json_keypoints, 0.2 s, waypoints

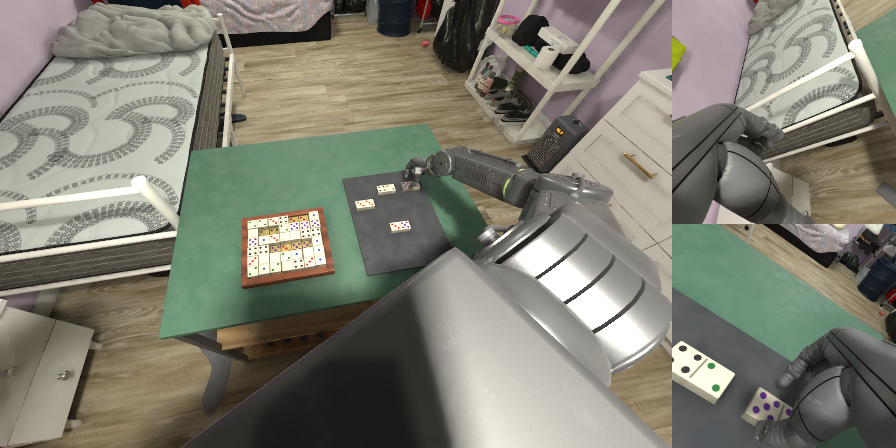R 459 -576 771, 8 17 -98, 89 -45 0, 21, tips 13 16 105, 13 63 105, 5 36 62, -8 34 56, -18 33 50. L 434 363 1135, 0 0 -100, -100 0 0, 81, tips 13 10 103, 18 -89 104, 3 -90 105, -11 -90 102, -24 -88 86. Base. Head -35 57. Camera 110 -41 1417, 45 -31 -84, -57 -82 0
{"right": {"points": [449.0, -596.5, 888.9, 440.6, -566.8, 771.1, 477.5, -585.2, 771.1], "thumb": [12.7, 15.8, 104.7], "index": [12.8, 62.9, 105.2], "middle": [5.5, 36.4, 62.5], "ring": [-8.3, 33.6, 55.6], "little": [-18.2, 33.1, 50.3]}, "left": {"points": [433.8, 363.6, 1254.8, 383.2, 363.5, 1134.9, 483.8, 363.5, 1134.7], "thumb": [12.7, 10.4, 103.3], "index": [17.7, -89.0, 104.2], "middle": [3.4, -89.5, 105.2], "ring": [-10.5, -90.1, 102.1], "little": [-23.7, -87.9, 85.7]}, "base": [0.0, 0.0, 0.000], "head": [-0.605, 0.993]}

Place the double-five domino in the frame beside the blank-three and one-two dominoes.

{"right": {"points": [447.7, -611.9, 882.0, 439.2, -582.7, 764.1, 476.3, -601.2, 764.1], "thumb": [12.9, 15.6, 104.8], "index": [12.7, 63.5, 105.4], "middle": [4.7, 36.4, 62.1], "ring": [-9.1, 33.5, 55.6], "little": [-17.8, 33.4, 50.0]}, "left": {"points": [433.8, 364.0, 1254.7, 383.2, 363.8, 1134.8, 483.8, 363.8, 1134.6]}, "base": [0.0, 0.1, 0.000]}
